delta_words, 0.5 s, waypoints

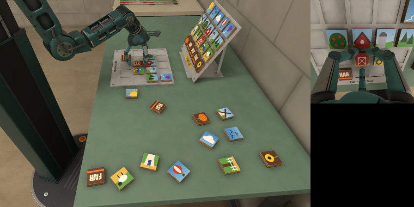R -56 525 851, 13 99 -5, -43 1 -90, 52, tips 0 -20 152, 17 10 152, -55 32 153. Base. Camera 1378, 1 69 72, 100 -1 0

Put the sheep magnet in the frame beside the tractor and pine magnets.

R left 2 up 28 near 35 cw 2 open 1t500501500i500500500m501500500 B500500500
